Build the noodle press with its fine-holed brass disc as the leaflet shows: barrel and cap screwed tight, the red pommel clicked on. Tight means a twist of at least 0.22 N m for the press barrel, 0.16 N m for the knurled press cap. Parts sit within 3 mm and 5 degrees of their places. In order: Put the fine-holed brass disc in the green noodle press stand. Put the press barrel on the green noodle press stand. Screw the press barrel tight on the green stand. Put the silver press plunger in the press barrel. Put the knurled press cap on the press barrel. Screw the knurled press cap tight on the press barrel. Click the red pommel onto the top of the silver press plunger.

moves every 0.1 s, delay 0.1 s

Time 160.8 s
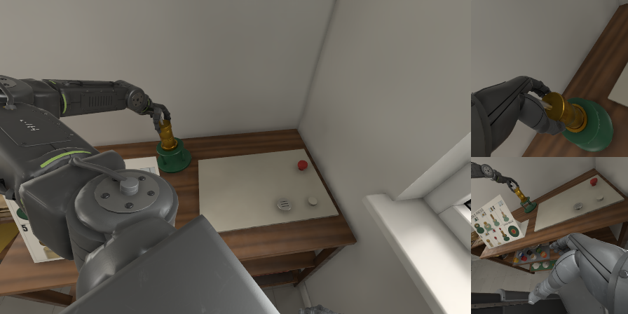C547 R532622249411542484502539592080t513490603i518589604m503589605r489590602l476588586e579607160 L429620402499600498472497404052t514492605i520427605m505427605r491466553l482467548e404545315 E550547

L501498499501559498500r500500498l500500498
L501498499501562498500
L501498499500562498500t497479497r500500498l500500498
L501498499501554498500
L500497499501544498500
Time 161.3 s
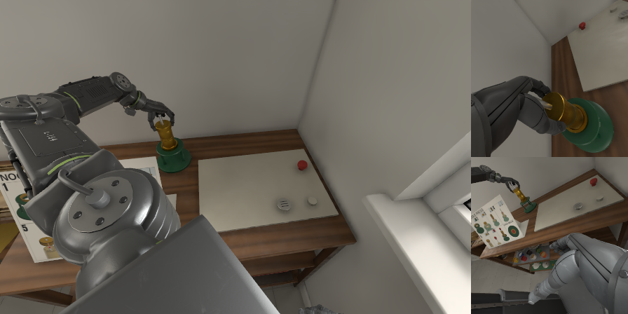C547 R532622249411543484502538592080t513490603i518589604m503589605r489590602l476588586e579607160 L429620402498600499412498453052t514493605i520427605m504428605r492466550l482467545e410557323 E550547

L500496500501529499500t499478497i499512499r500499498l500499499
hold
hold
L500497499
hold
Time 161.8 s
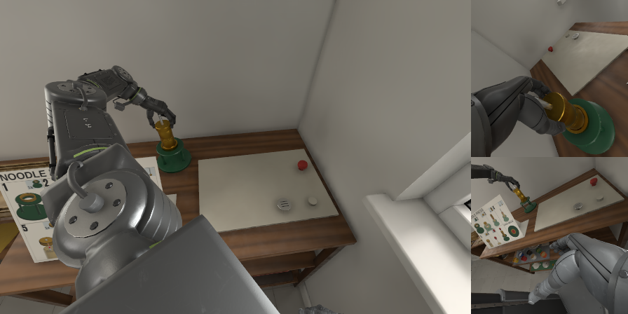C547 R532622249411542484502539592080t513490603i518589604m503589605r489590602l476588586e579607160 L429620402500600500400500491052t514493605i520428605m505428605r492465548l482466543e421557334 E550547

hold
L500499499
hold
hold
hold
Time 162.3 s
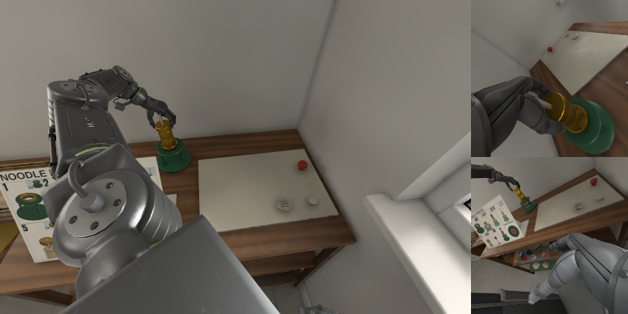C547 R532622249411542484502539592080t513490603i518589604m503589605r489590602l476588586e579607160 L429620402499600501400499491052t514493605i520428605m505428605r492465548l482466543e421557334 E550547

L500498499t498485499i499509500m501509499r500499499l500499500
L500497499500499500500t499496500i500503500m500503500r500499500l500499500
L500497499500496500500t500501500i500499500m500499500r500501500l500501500
L501498499500492499500t500501500i500499500m499499500r500501500l500501500
L500498499500484499500t500501500i500498500m500498500
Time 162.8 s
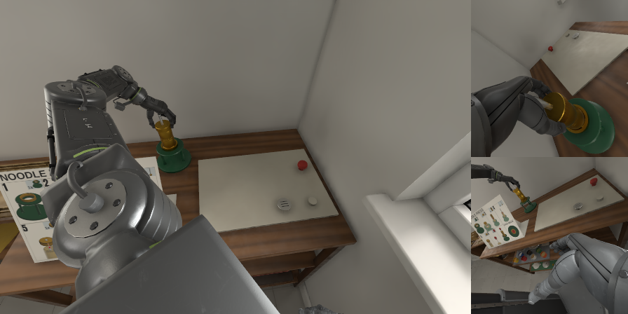C547 R532622249411542484502539592080t513490603i518589604m503589605r489590602l476588586e579607160 L429620402499600500401499489055t514495605i521426605m505427606r492465548l482466543e421557333 E550547

L500498498500475500500t500502500i500498500m500498500
L500499498500460500500t500506500i500495500m500495500r500500501l501500501
L500498498500447500500r500499504l501501503
L500497498501438500500t499503500r500501504
L500495498502435500500i499499500r500500503l500501505
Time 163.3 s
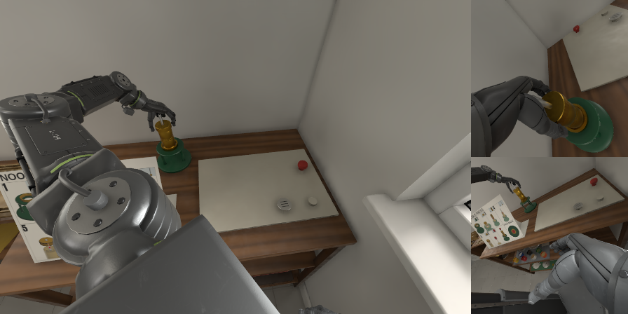C547 R533622249411542484502539592080t513490603i518589604m503589605r489590602l476588586e579607160 L429620402498600498418497443066t514501605i521421605m505422606r492465550l482467545e410557323 E550547

L501495499503439499500m501499500
L503495499503446499500r500500502e500458495
L505498498502450498500e505469502
L505499498502448499500r500500502l500500501e506485506
L503499500502443499500r500500502
